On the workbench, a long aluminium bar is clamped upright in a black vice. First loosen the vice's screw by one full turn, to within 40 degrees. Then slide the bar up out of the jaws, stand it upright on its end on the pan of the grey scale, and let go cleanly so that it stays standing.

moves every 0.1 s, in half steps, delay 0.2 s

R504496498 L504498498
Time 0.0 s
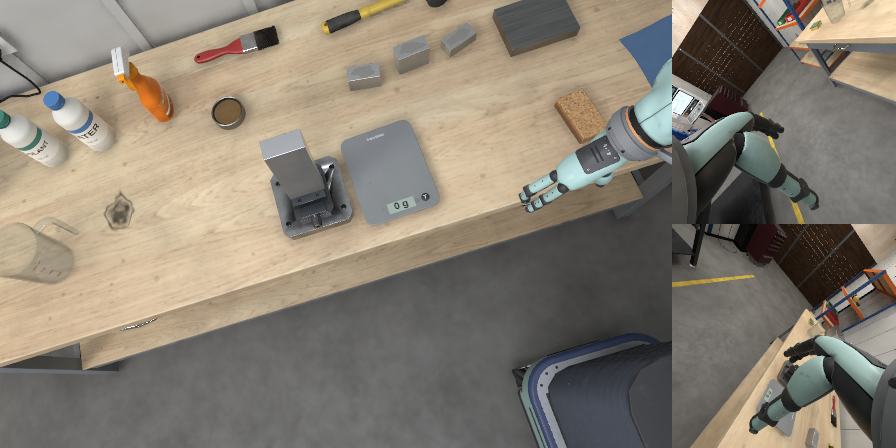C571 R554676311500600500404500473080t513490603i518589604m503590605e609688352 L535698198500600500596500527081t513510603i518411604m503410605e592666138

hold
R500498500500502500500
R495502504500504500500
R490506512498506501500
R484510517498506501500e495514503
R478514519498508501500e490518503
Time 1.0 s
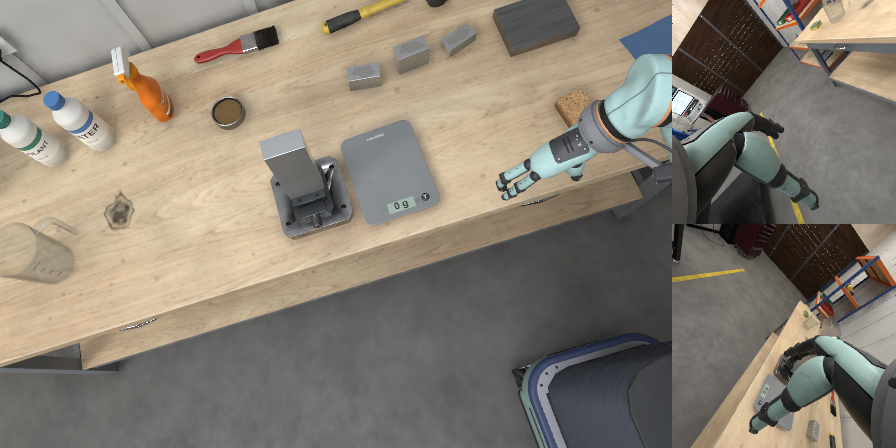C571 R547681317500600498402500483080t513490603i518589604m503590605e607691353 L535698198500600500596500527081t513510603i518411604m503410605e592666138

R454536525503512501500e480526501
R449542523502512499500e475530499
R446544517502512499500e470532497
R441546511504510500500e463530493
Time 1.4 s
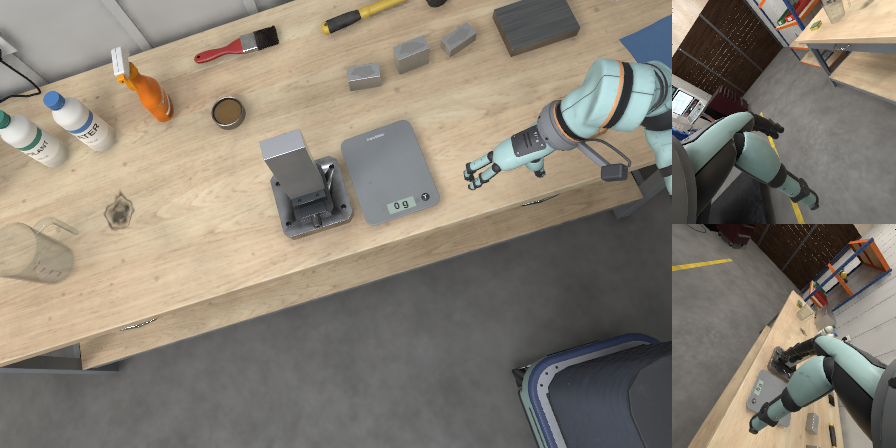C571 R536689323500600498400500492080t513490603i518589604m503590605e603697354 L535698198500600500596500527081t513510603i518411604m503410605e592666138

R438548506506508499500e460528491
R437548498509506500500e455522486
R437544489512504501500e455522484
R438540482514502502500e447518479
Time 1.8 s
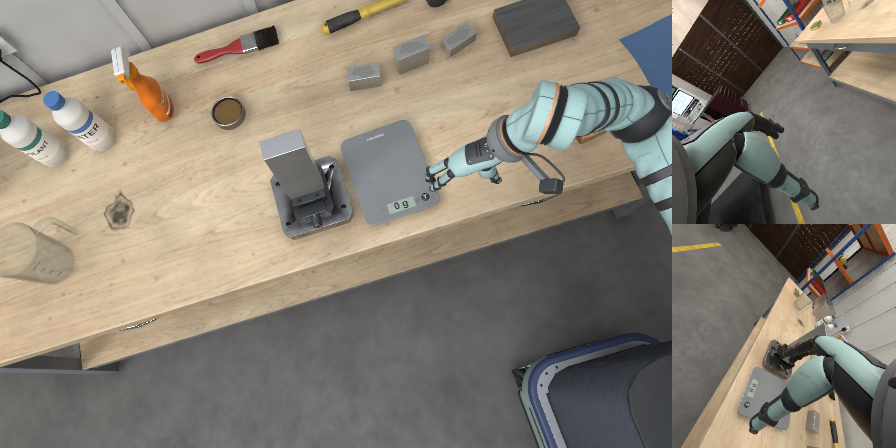C571 R522700326502600501400502499080t513490603i518589604m503590605e596703352 L535698198500600500596500527081t513510603i518411604m503410605e592666138

R439532476517500503500e446510475
R440528473518498505500
R442518468521496506500
R448512467522496505500e456492473
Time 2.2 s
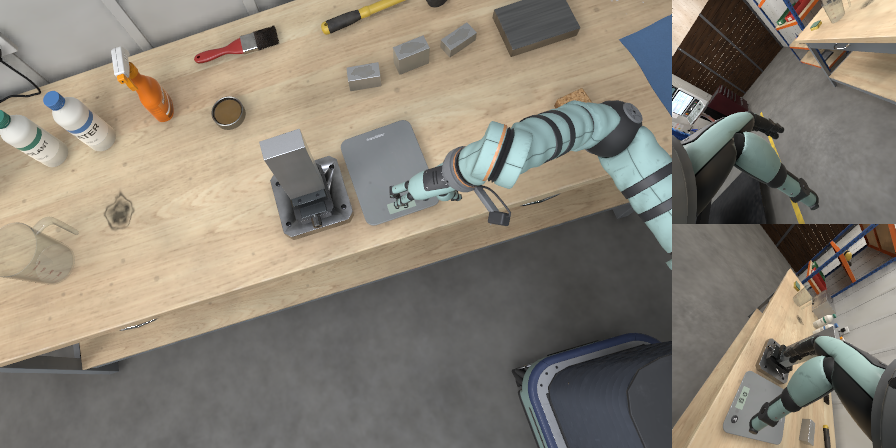C571 R507710323503599513400503500080t513490603i518589604m503590605e585705348 L535698198500600500596500527081t513510603i518411604m503410605e592666138

R453504467523496506500e460484473
R458498469524494508500e465486475
R464492471522494509500e468484476
R468488476522496509500e473484477
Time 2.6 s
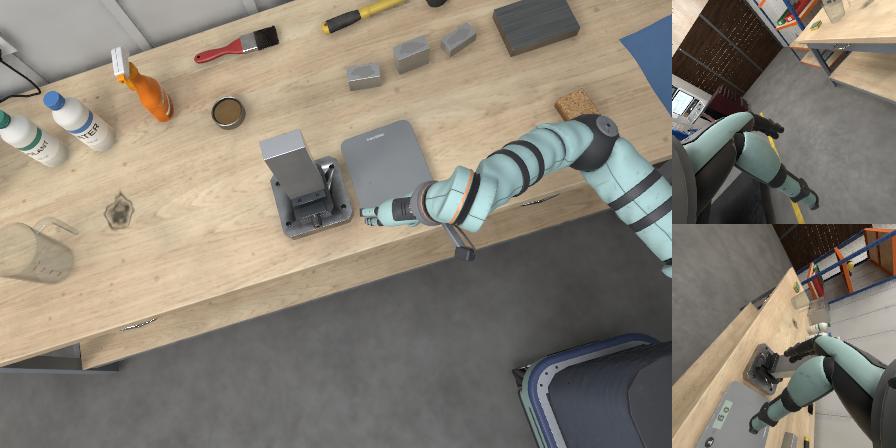C571 R495712317500595530400500498080t513490603i518589604m503590605e575703342 L535698198500600500596500527081t513510603i518411604m503410605e592666138

R474486479520496508500e477484480
R480484483518496509500e482482482 Le498502501
R484484486515498508500e488486484
R489484487513498505500e489488486
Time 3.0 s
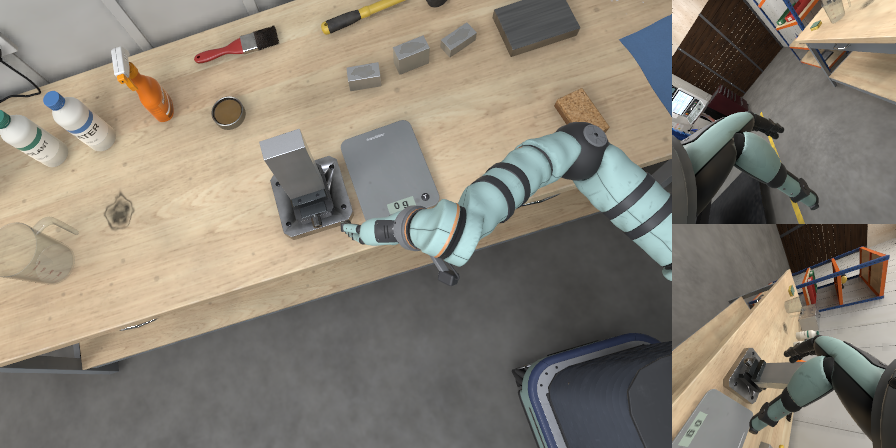C571 R488710312493589545400495494080t513490603i518589604m503590605e569699336 L535698198500600500596500527081t513510603i518411604m503410605e592666138

R494486492509498505500e490490489
R497490495e495494494
R501494497503500501500
hold
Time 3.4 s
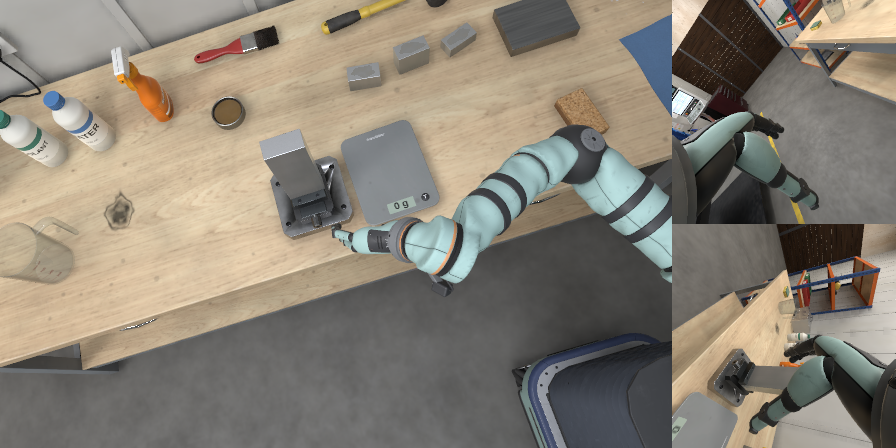C571 R485708310489584553401492492080t513490603i518589604m503590605e567696334 L534698198500600500596500527081t513510603i518411604m503410605e592666138

hold
R504496498
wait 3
R507492496
hold
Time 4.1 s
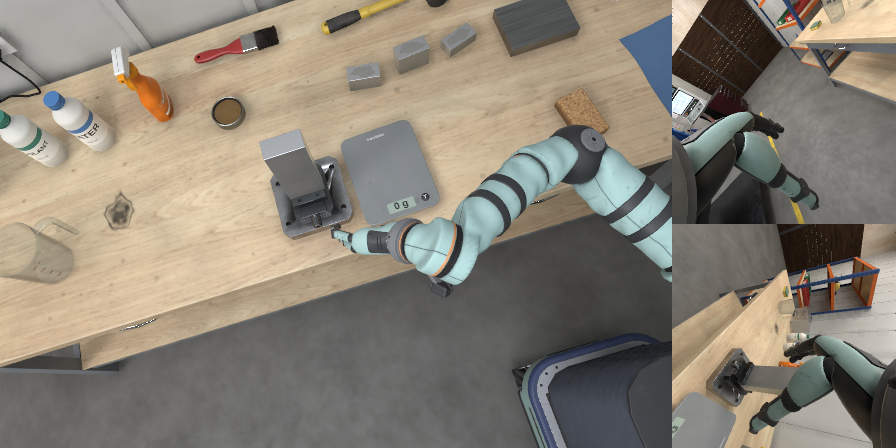C571 R484708310489584553401492492080t513490603i518589604m503590605e567695333 L535698198500600500596500527081t513510603i518411604m503410605e592666138

hold
R504496498
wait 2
R502504499e495510498 L501504497e498506501
R501516497e493524499 L501516497e500508500
R501528497e490538498 L501528497e500516500
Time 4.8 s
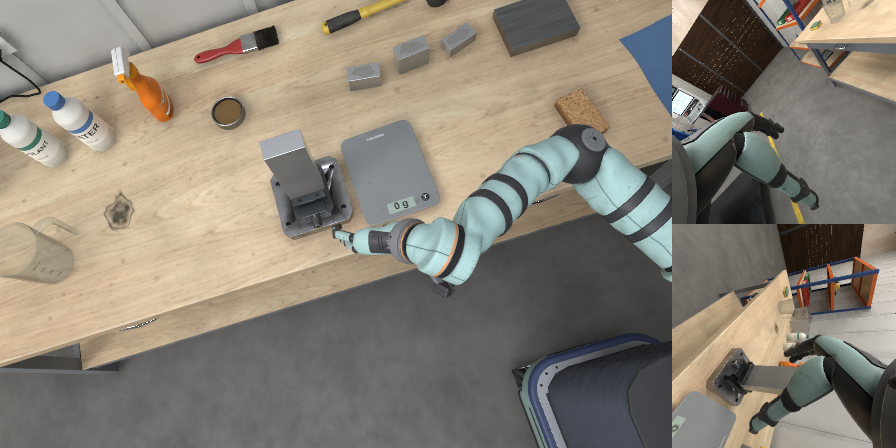C571 R485707310490584553401492492080t513490603i518589604m503590605e567695334 L535698198500600500596500527081t513510603i518411604m503410605e592666138

R499538498e489546501 L499536498e497526499
R499546498499500498500e489552501 L499546498502500499500e492534497
R501546497e493546504 L501548497e494532496
R504542498e493544504 L504544498e492534497
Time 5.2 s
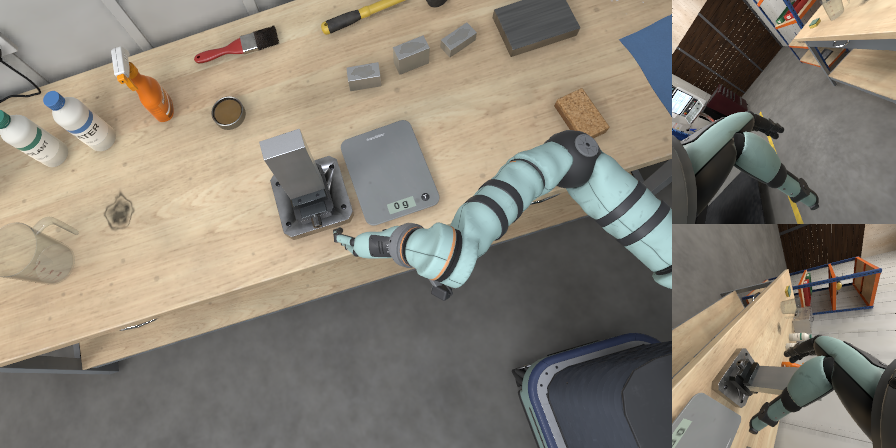C571 R484715310490584553401492492080t513490603i518589604m503590605e566702334 L534705198500600500596500527081t513510603i518411604m503410605e592669138

R504538500e492546502 L505538497499500498500e490536498
R504536498e492544502 L504536498e490536498
R504538498502500499500e489546501 L502538499e490538498
R502538499e489548501 L502540499e489540496
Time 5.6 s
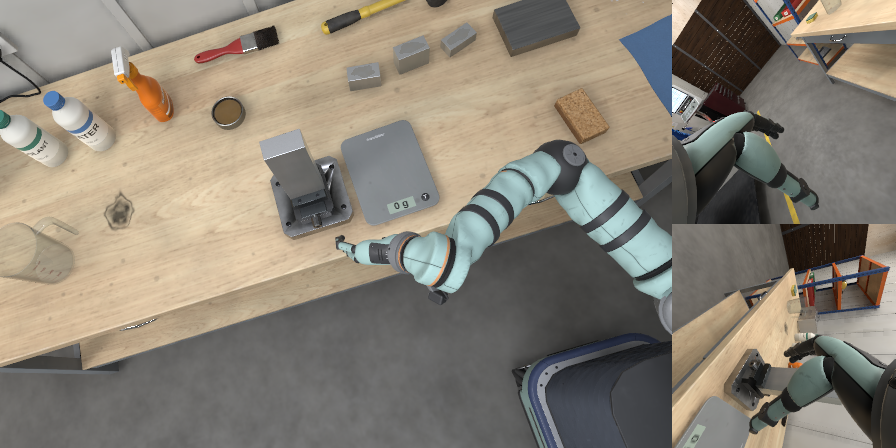C571 R484725310490584553401493492080t513490603i518589604m503590605e565712335 L534716197501600500596499527081t513510603i518411604m503410605e591676137

R501536497e489546501 L502538499e489540496
R504536498e492544502 L504536498e489540496
R504536498e492546502 L504536498e489540496
R504536500e492546502 L504538498e489540496
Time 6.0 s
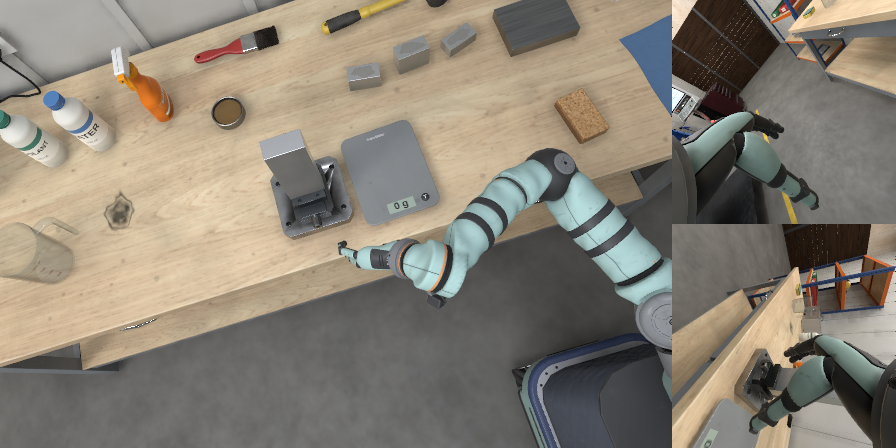C571 R484735310490584554401494492080t513490603i518589604m503590605e563722336 L533725198502600500596498527081t513510603i518411604m503410605e589685136

R504534500e491544500 L504534498e490538498
R504532500e491544500 L504534498e490538498
R504530498e494542501 L504534500e492536497
R504528500e494540501 L506530499e493534499
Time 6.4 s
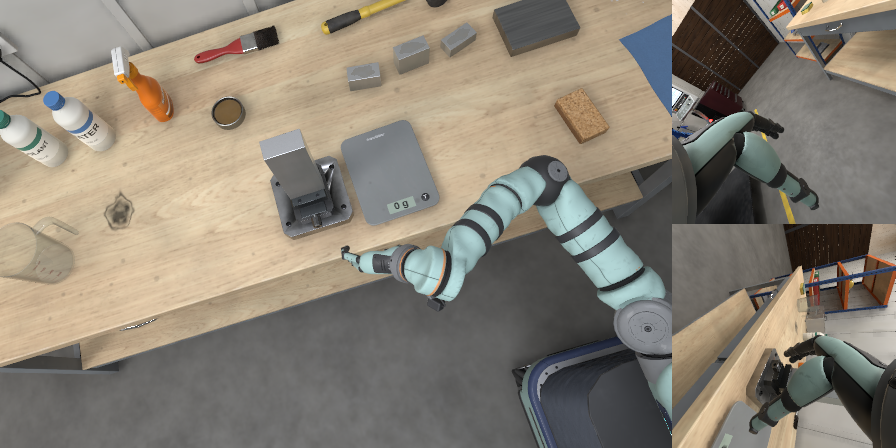C571 R484744310490584554401494492080t513490603i518589604m503590605e563731337 L533734197502600500596498527081t513510603i518411604m503410605e588693135

R506522499498500501500e496540500 L506524499501500502500e497532499
R506514499499500503500e492542497 L509514500499500503500e501530502
R507502501e492528497 L509502500e503516505
R507494501 L506494499e502502504
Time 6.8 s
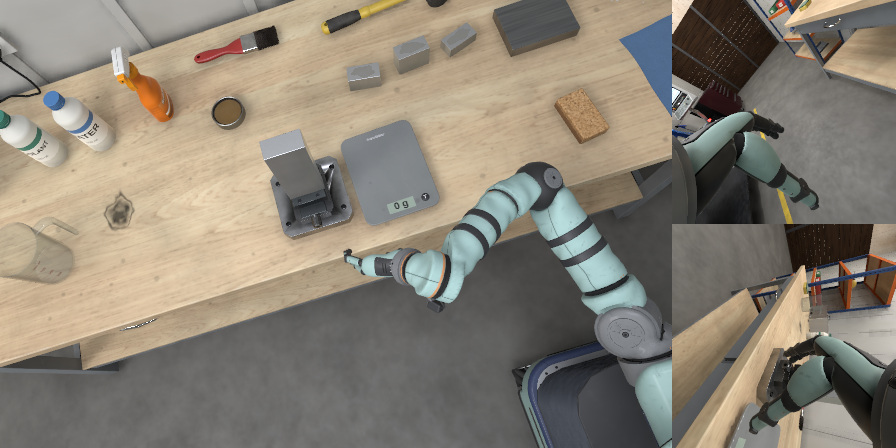C571 R484751310490584553401493492080t513490603i518589604m503590605e563739337 L534742198501600501596499527081t513510603i518411604m503410605e587700135

hold
hold
hold
R496502497501502502500 L497502499
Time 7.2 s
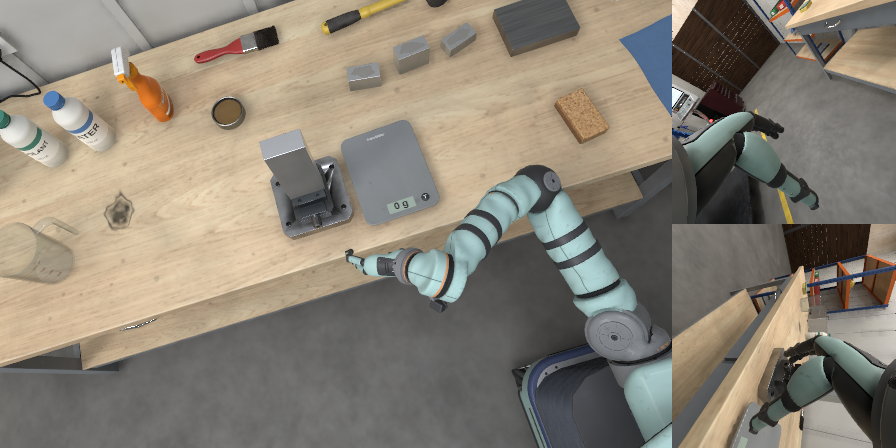C571 R485751310489584553401492492080t513490603i518589604m503590605e563742337 L535742198500600500596500527081t513510603i518411604m503410605e589701135

R492500497502510508500t500506501i500494501m500494500
R488498497503522516500t500511501i500489501m500488500
R480498496504534527500t500511501i500488501m500488500
R473500495507542537500t500512500i500489500m500488500
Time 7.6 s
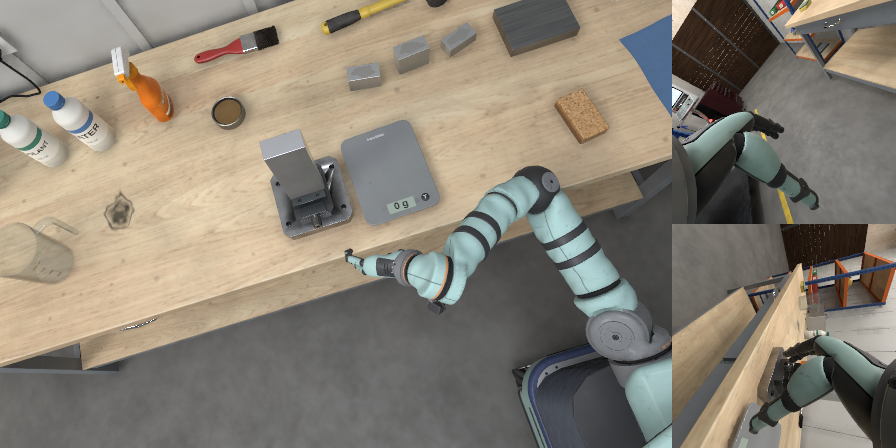C571 R484752310489583554401490496080t513491604i518588605m503589605e562743337 L534742198500600500596500527081t513510603i518411604m503410605e588701135

R466504494509548545500t500512500i500489500m500488500
R462506494508552552500t500512500i500489500m500488500
R461506497508550558500t500513500i500489500m500488500
R462506499509546560500t500501500i500498500m500498500
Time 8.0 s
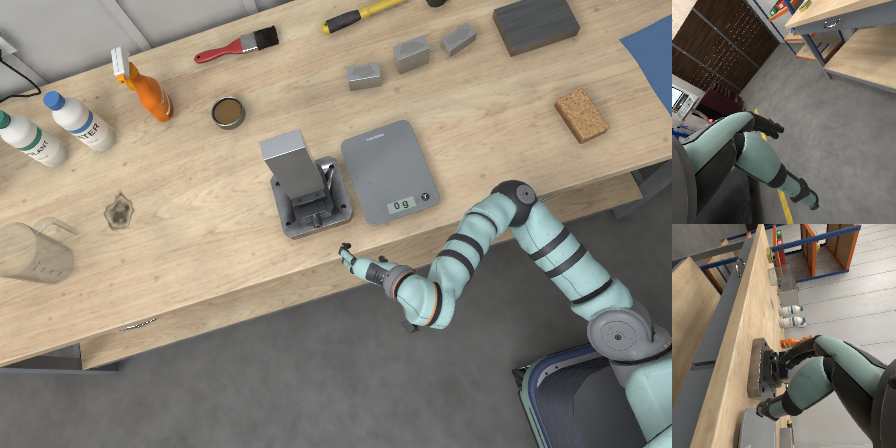C571 R478752310486578561410464525055t513505605i518573606m503573605e551750331 L535742198500600500596500527081t513510603i518411604m503410605e588701135

R464508500510542562500t501511498i500494499m500497499
R463510502510540566500t500500499i500497500m500498500
R465514506511536568500t500504500i500495500m500495500e459568444
R469518510512532570500t499502501i500497500m500496500e467572442
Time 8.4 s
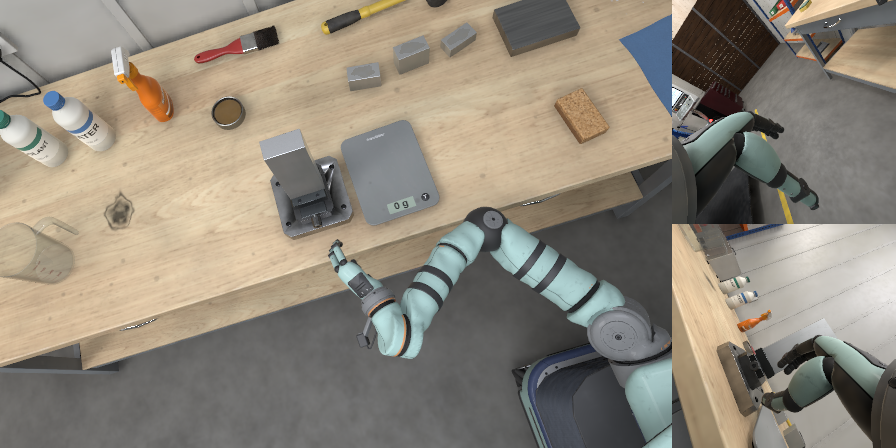C571 R468753311477566572449429548038t513514604i518565605m503565605e539760322 L535742198500600500596500527081t513510603i518411604m503410605e588701135

R472522516513528572500t501513498i500491498m500496499e475568443
R476522519513522572500t500501500i500499500m500498500e480560441
R481524520513518567500t500506499i500496500m500497500e484554443
R487522520512512561500t499495501i500504501m500500501e487542446
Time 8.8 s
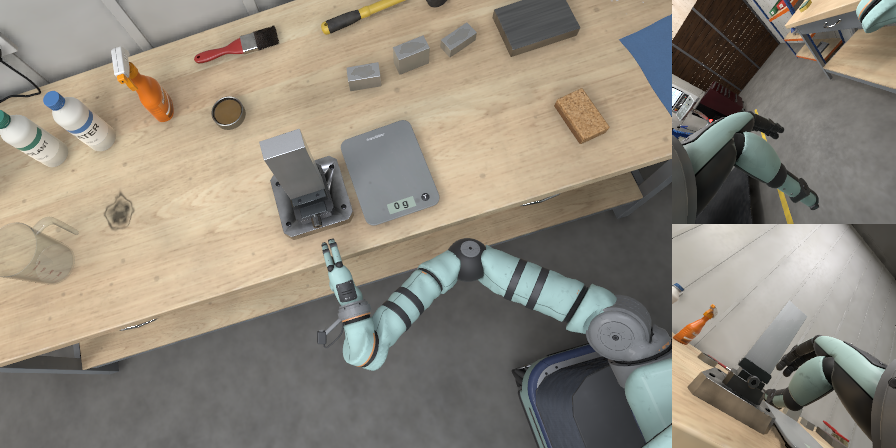C571 R460757314467545583505413549026t513520604i518558605m503560605e532774309 L534742198500600500596500527081t513510603i518411604m503410605e588701135

R493520517509508547500i500502500e491532455
R497512512507504532500m500501500e494518465
R501506506504502518500i500501500
hold
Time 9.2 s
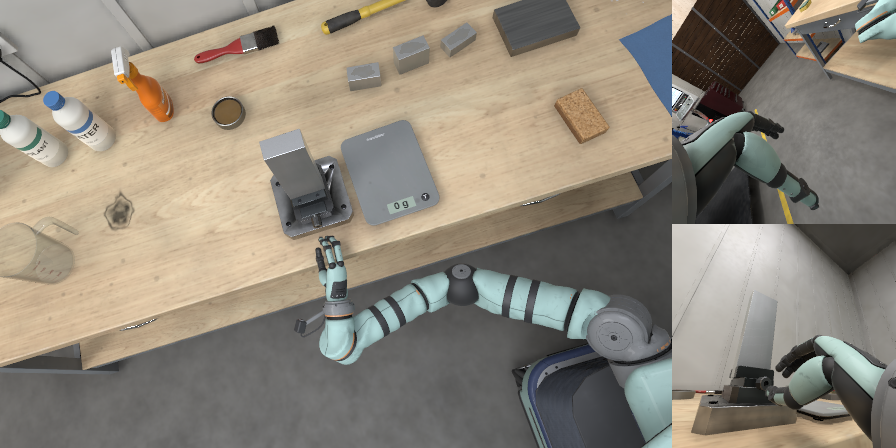C571 R456761318461522589548422540024t513521604i518558605m503559605e529784299 L534742198500600500596500527081t513510603i518411604m503410605e588701135

hold
hold
hold
hold
hold
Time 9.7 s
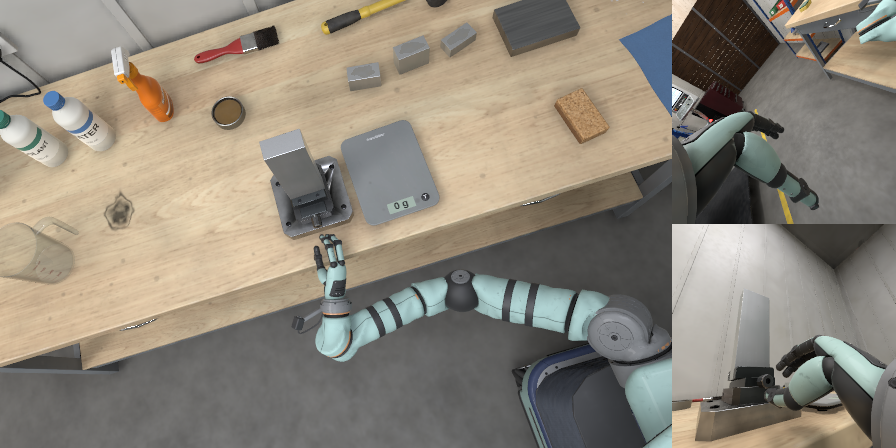C571 R455762319460517590554425538027t512519604i518559605m503559605e529785297 L535742198500600500596500527081t513510603i518411604m503410605e588701135

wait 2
R504496503
R503496505
R502496513
R500494518e498500496
R498494523e499502494
R497494526e498500496
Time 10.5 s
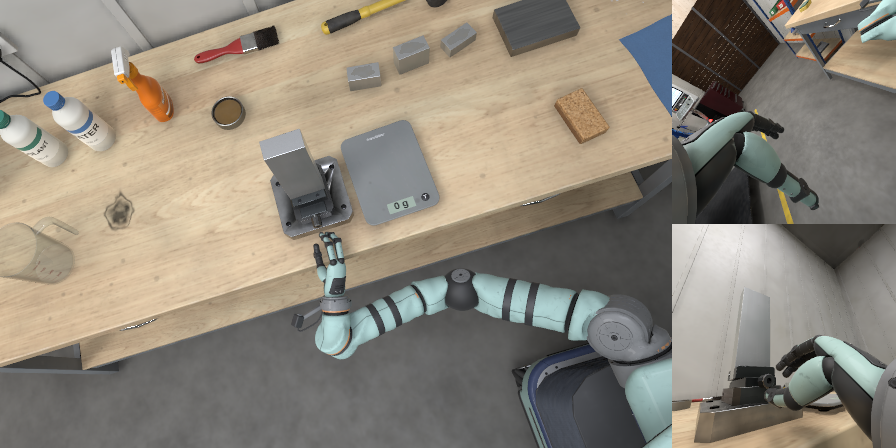C571 R455762321460517590554425538027t512519604i518559605m503559605e529785298 L535742198500600500596500527081t513510603i518411604m503410605e588701135

R498494523e498496496
R501494520e498496496
R502494513e497498495
R502496508e496500493
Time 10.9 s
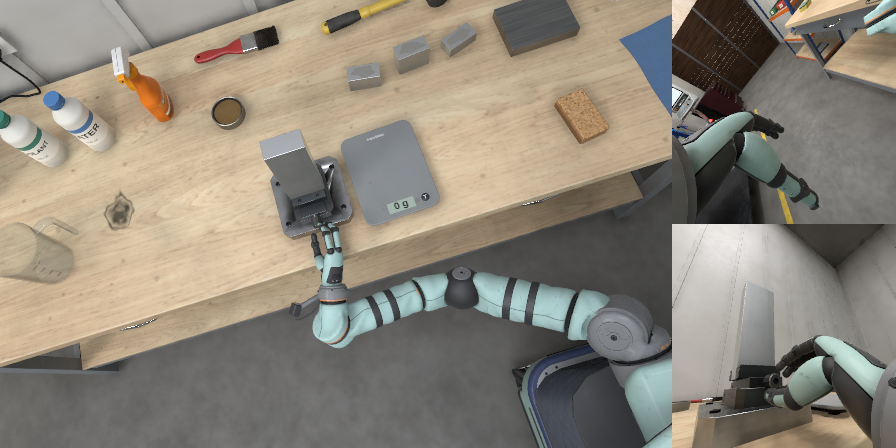C571 R454762327460517590554425538027t512519604i518559605m503559605e529785298 L535742198500600500596500527081t513510603i518411604m503410605e588701135

hold
hold
hold
Rt500503500i500498500m500498500
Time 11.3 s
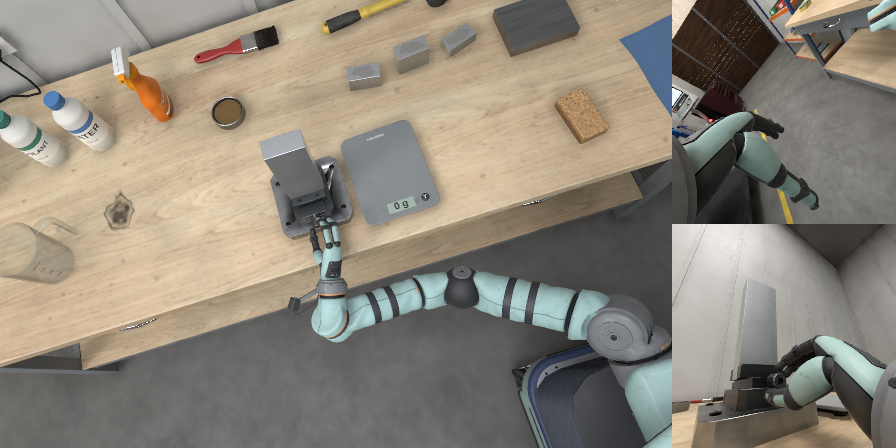C571 R453761329460517590554425538027t512519604i518559605m503559605e530785298 L535742198500600500596500527081t513510603i518411604m503410605e588701135

Rt500505500i500495500m500495500
hold
Rt500505500i500495500m500495500
Rt500504500i500495500m500495500
Rt500499500i500495500m500501500
Rt500501500i500499500m500499500
R504496498t501508498i500496499m500497499
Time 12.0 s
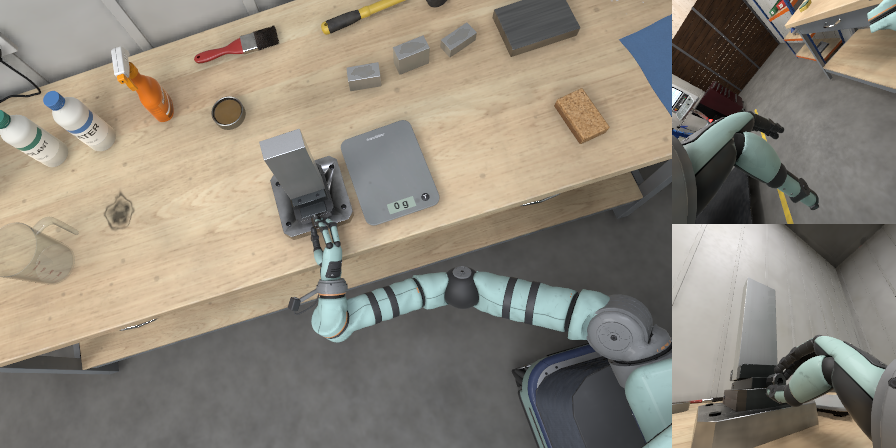C571 R453761329460517590554425538017t512523605i518552606m503555606e530785299 L535742198500600500596500527081t513510603i518411604m503410605e588701135

Rt502515496i499493497m500495498
Rt501514496
Ri499492497m500494498
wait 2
R504496498505500487500
R504498500508500471500
R504498500511500459500
R504496498512500452500t499514495i500491497
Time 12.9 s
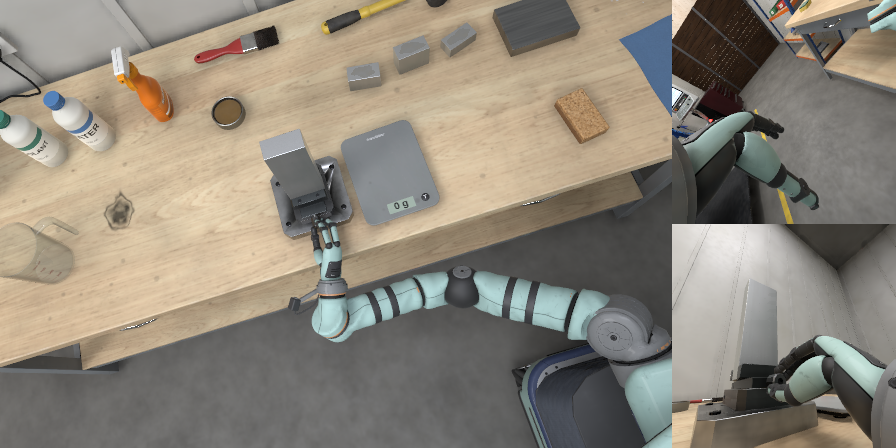C571 R453761329461518590551422537014t513526604i517552605m503553605e530785299 L535742198500600500596500527081t513510603i518411604m503410605e588701135

R502496499513500449500t498515495i500489497m501495498
R502496499515500448500t497516495m501494498
R504496500515498448500t496516494i499489496e513480536
R504496500513498449500
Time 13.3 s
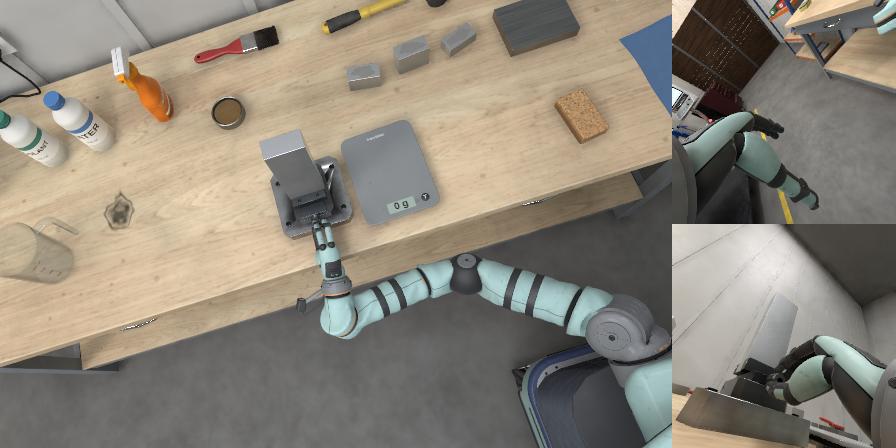C571 R453762329468522592521407529013t516527604i518552605m503553605e533785307 L534742198500600500596500527081t513510603i518411604m503410605e588701135

R504496500513500449500m501493497
R504496500513500449500
R504496500513500449500e510470524
R504496500515500448500t494516494
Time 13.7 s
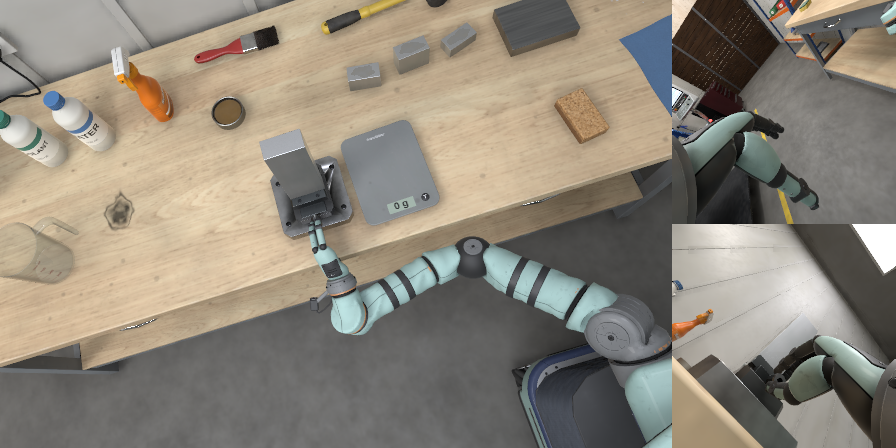C571 R453762329477522595483403518012t516527604i518551605m503553606e536780315 L534742198500600500596500527081t513510603i518411604m503410605e588701135

R504496500513500449500
R504494500513500449500
R504494500513500449500
R506494499513500449500
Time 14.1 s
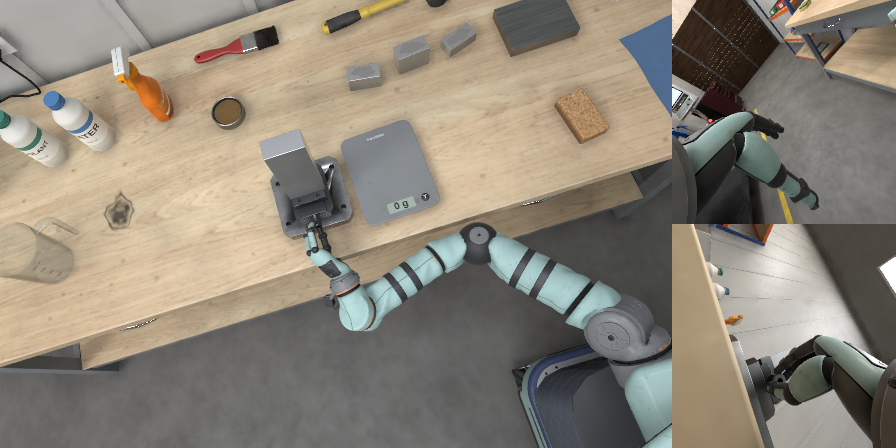C571 R453762329485519597447416508013t515527604i518551605m503553605e539774320 L534742198501600500596500527081t513510603i518411604m503410605e588701135

R506494499513500449500e504470507
R504494500513502449500
R504492500513502449500t494516494i500490497
R506492499513500449500
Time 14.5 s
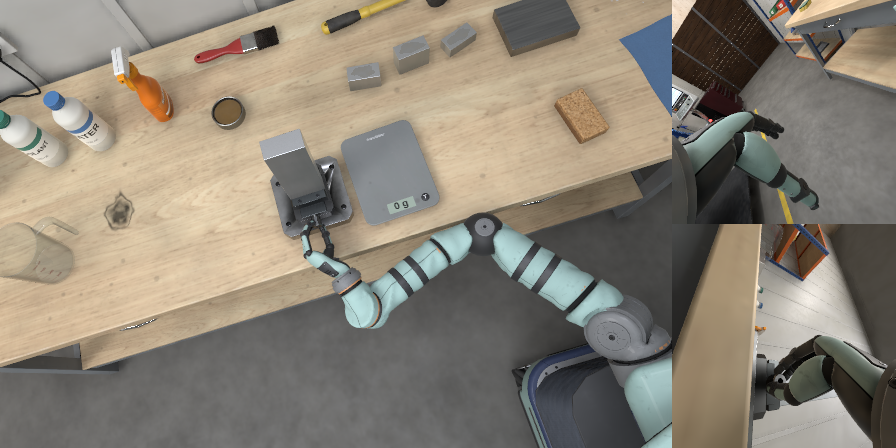C571 R453763329491513599418442500013t515527604i518551605m503553605e541768324 L534742198501600500596500527081t513510603i518411604m503410605e588701135

R506492499513500449500
R506492499513500449500
R504492500513500449500
R504492500514500451500
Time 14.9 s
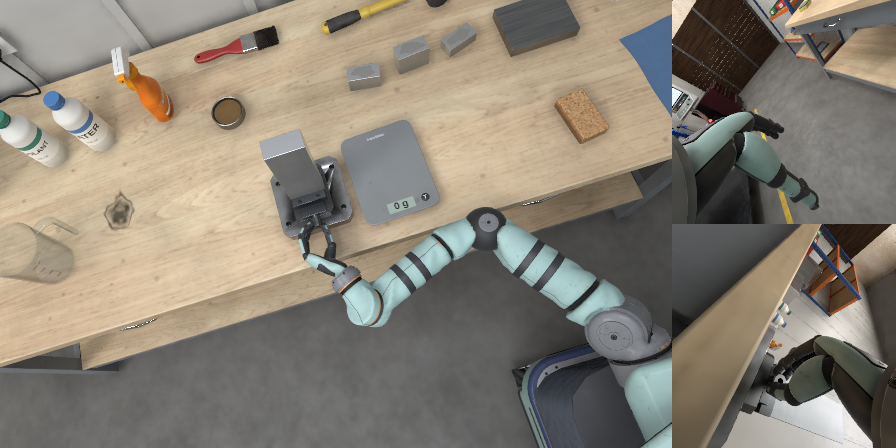C571 R453763329495505600402479496013t514526604i519550605m504553605e542764325 L534742198501600500596500527081t513510603i518411604m503410605e588701135

R504492500514502451500e489486486
R504492500515502448500
R504492500515500448500t493517494i498492497
R504492500514500451500
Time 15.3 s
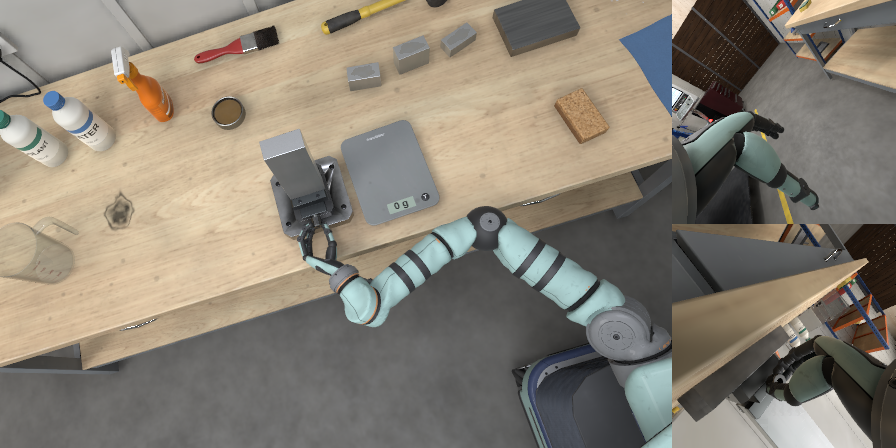C571 R454763329495496600402518496013t514526604i519550605m504553605e541760324 L534742198500600500596500527081t513510603i518411604m503410605e589701135

R504492498514502451500
R504492498514502451500
R504490498512500456500
R504490500510500466500
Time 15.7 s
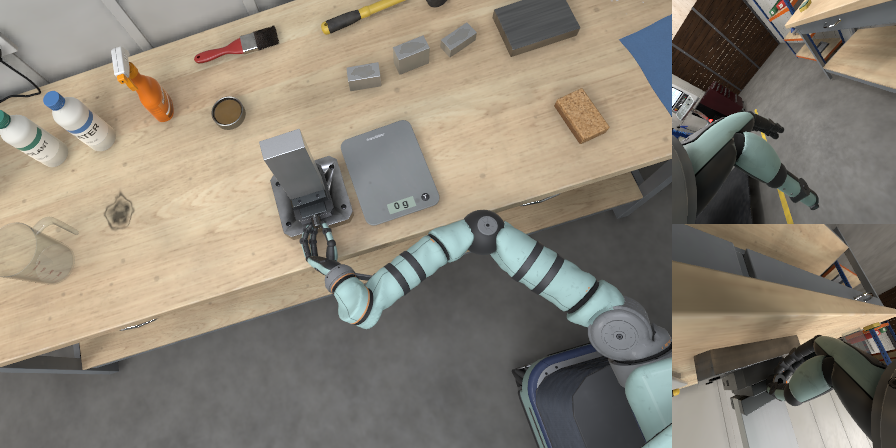C571 R454763329492488599416555500013t514526604i518551605m504553605e539759321 L534742198500600500596500527081t513510603i518411604m503410605e588701135

R504492500506502481500
hold
R504492498502500499500
hold
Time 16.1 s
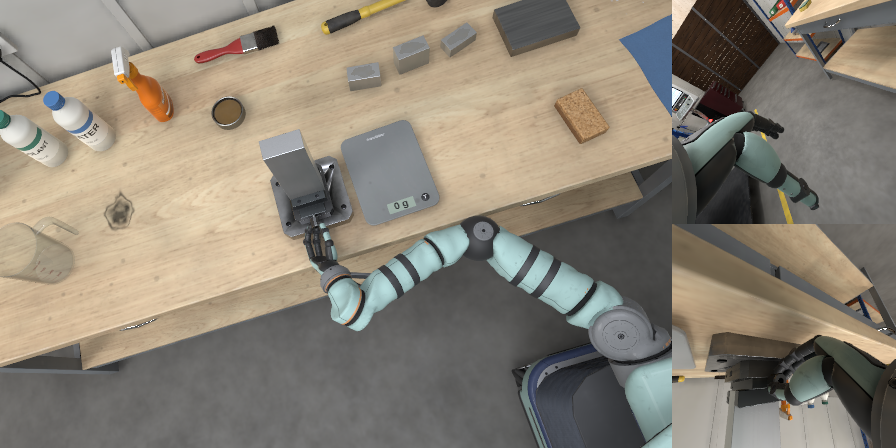C571 R454763329488483598433574505013t513527604i518551605m503554606e537758318 L534742198500600500596500527081t513510603i518411604m503410605e588701135

R502492499
Rt494515494i500490496m501490496
R502492499500502500500
R502492499505502487500
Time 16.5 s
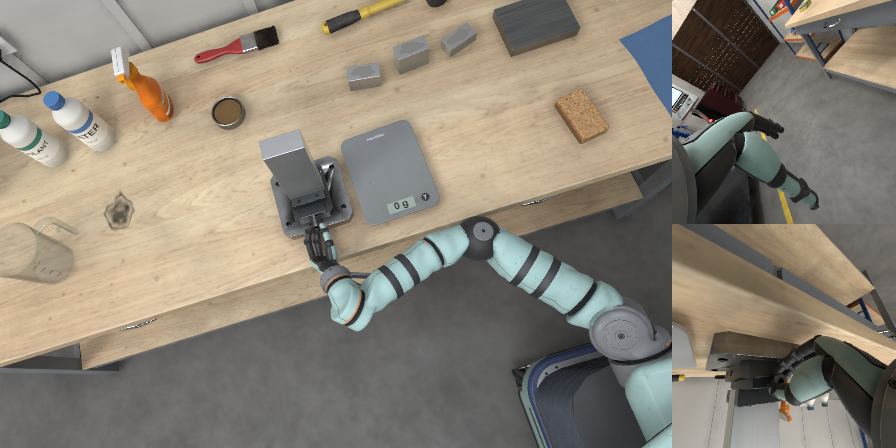C571 R454763329487483598434575505013t513527604i518551605m504554606e537758318 L535742198500600500596500527081t513510603i518411604m503410605e588701135

R504492498508500471500
R504492498513500458500i498492498m500491497
R504492498516502450500
R504492498517502447500
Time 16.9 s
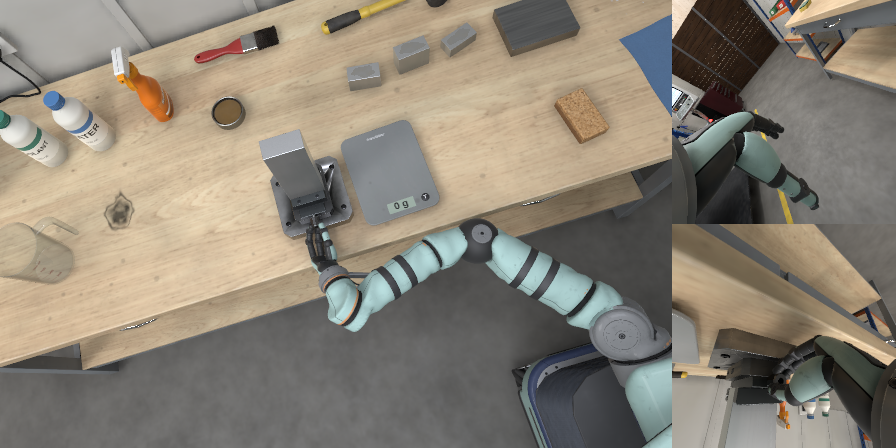C571 R454762329485482597443582507013t512527604i519550605m504554605e536758317 L534742198500600500596500527081t513510603i518411604m503410605e588701135

R504494498516500446500e477494462
R502494499518500445500
R502494499518500445500
R502494499518500445500
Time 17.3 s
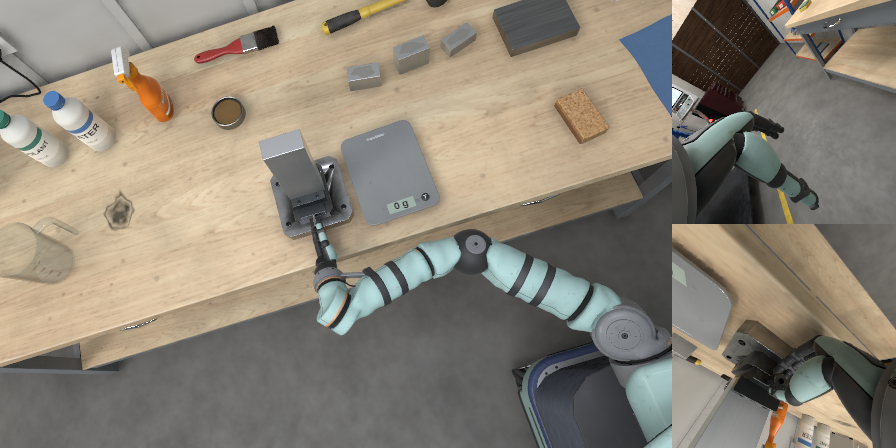C571 R454762329477478595480597517013t512527604i518551605m504555606e532758311 L535742198500600500596500527081t513510603i518411604m503410605e588701135

R502494499518500445500
R502496499518502445500
R502496499518502445500
R502496499518500445500
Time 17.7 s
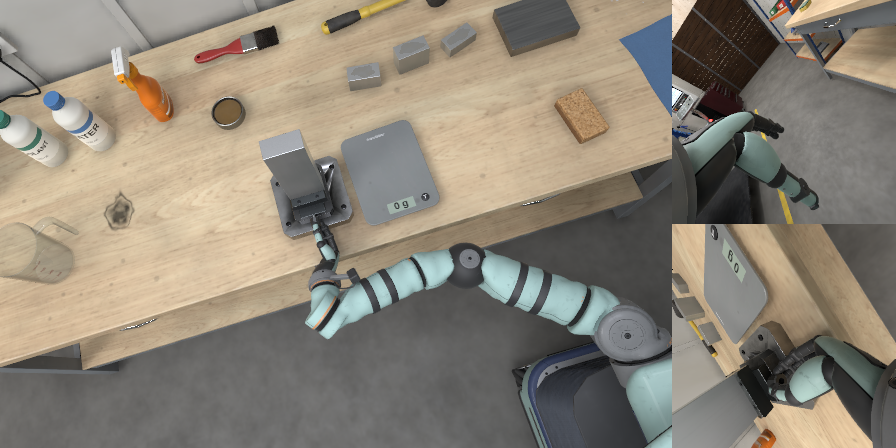C571 R454762329467479592522593529013t512527604i518551605m504555606e529758304 L535742198500600500596500527081t513510603i518411604m503410605e588701135

R504498498516500446500t496515494i499491496m500490496
R504498498516500446500
R504498498518498445500
R504498498517498443500
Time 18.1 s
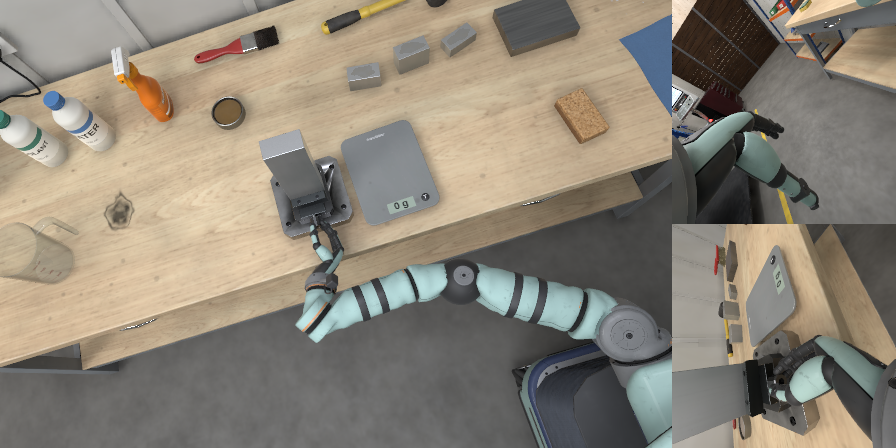C571 R454761329460484590558572539013t511527604i518550605m504554606e526759296 L535742198500600500596500527081t513510603i518411604m503410605e588701135

R504498498517500443500
R503498496518500445500
R503500496518500445500t497517494i500493498
R504500498518498445500
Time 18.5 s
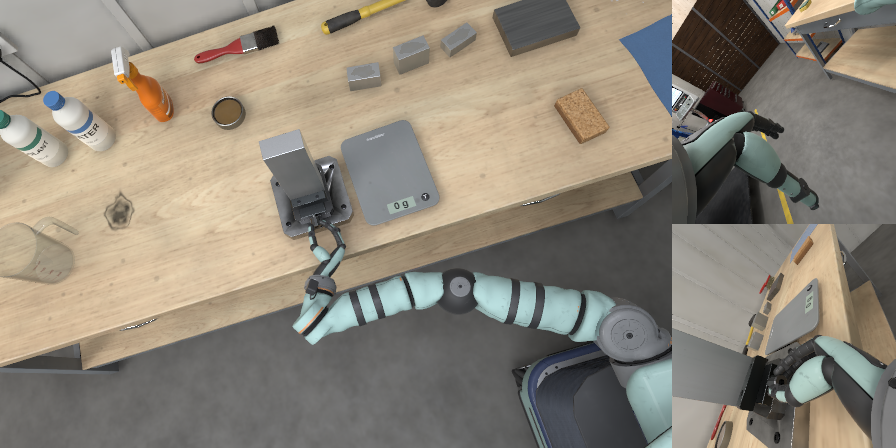C571 R454761329454492589582535545013t511526604i517550604m503554605e524760292 L535742198500600500596500527081t513510603i518411604m503410605e588701135

R504500498516498446500
R504500498515500444500
R505500497517500443500e503502516
R506500499518498445500
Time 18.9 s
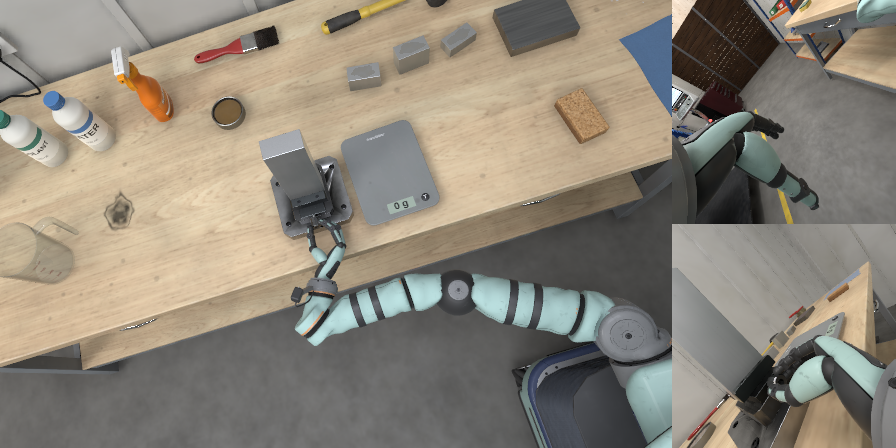C571 R453761329453502588588493547013t512526604i518550605m503554605e524762293 L535742198500600500596500527081t513510603i518411604m503410605e588701135

R506498499516498446500
R506498499515500444500
R506500499517500443500
R506498499515498444500
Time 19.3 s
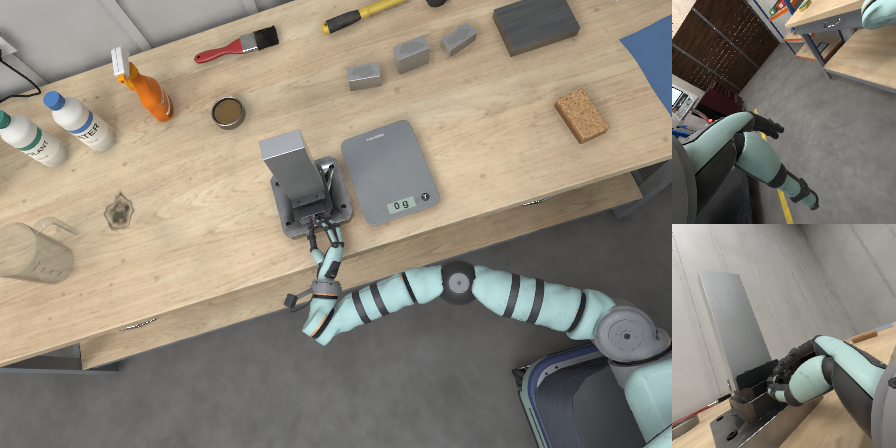C571 R453761329455511589576452544013t512526604i518550605m503553605e526761298 L534742198500600500596500527081t513510603i518411604m503410605e588701135

R506498499514498446500
R506498499513500454500
R508500498511500463500
R508498498506498479500
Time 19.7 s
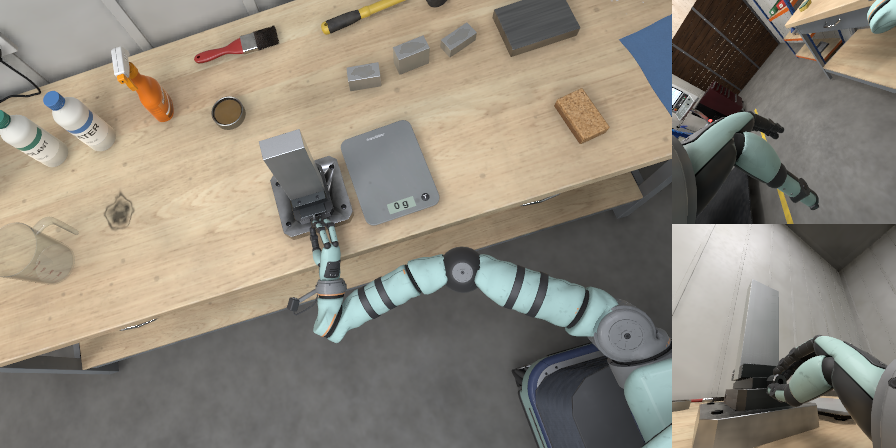C571 R453761329462519590547420537013t513526604i518550605m503553605e528758304 L534742198501600500596500527081t513510603i518411604m503410605e588701135

hold
R507498501502500499500
hold
hold
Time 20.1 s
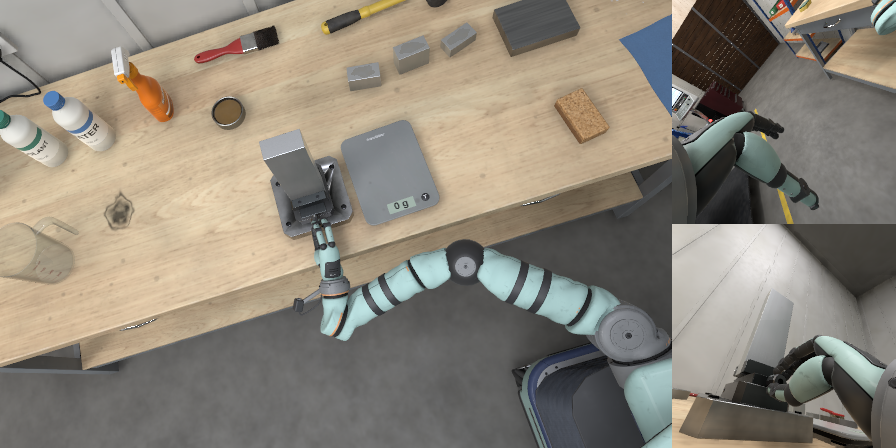C571 R453761329465521591533411533013t513526604i518550605m503553605e530756306 L534742198500600500596500527081t513510603i518411604m503410605e588701135

R508498498t496513496i499494498m501494498
Rt499504499i500498500m500498500
R509498496t500499500i500501500m500501500
R508498494498498501500t500499500i500501500
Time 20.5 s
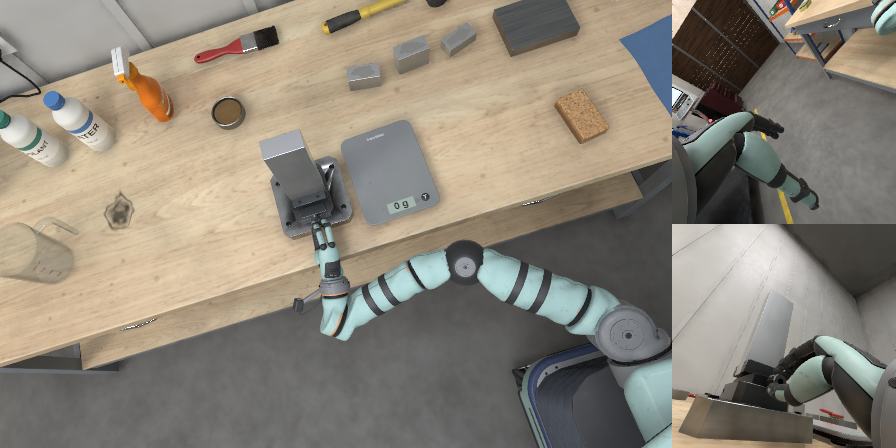C571 R453761329466520592532411532013t513526604i518550605m504553605e530756306 L534742198500600500596500527081t513510603i518411604m503410605e588701135

R510496488495494498500t499498500i500502500m500502500
R514492482491488495500t499498500i500502500m500503500
R519486480486482498500t499495500i500506500m500506500
R523480480481478503500t499490500i500512500m500511500
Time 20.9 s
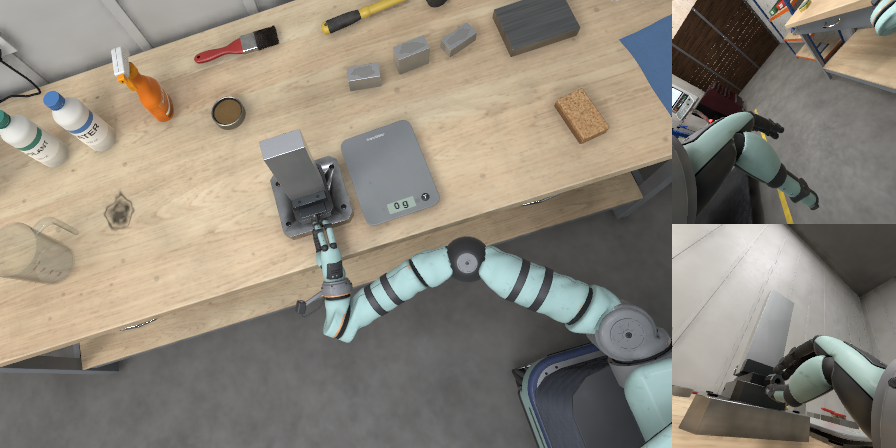C571 R454761327463524590530411535017t514524605i518553605m503555605e530756307 L535742198500600500596500527081t513510603i518411604m503410605e588701135

R528476480477474511500t499485500i499517500m500515500e528468535
R531472482469468524500t500482500i499519500m500518500
R531470487462466536500t500481500i499519500m500518500
R532472489454466547500t500485500i500514500m500513500
